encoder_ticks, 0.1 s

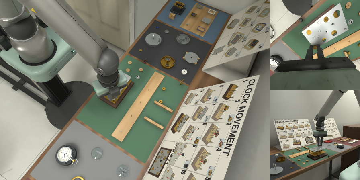R joints 19 22 21 121 -13 39 40, 463 -13 927, 0 -1 -100, 49 87 -1, 13. Torso joints 516. Base. Camera 693 -234 1586, -23 39 -89, 85 53 1
2269,2296,2285,3425,1900,2493,2498,13,516,0,0,2048

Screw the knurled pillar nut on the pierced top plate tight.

2201,2287,2206,3426,1952,2485,2774,0,516,0,0,2048
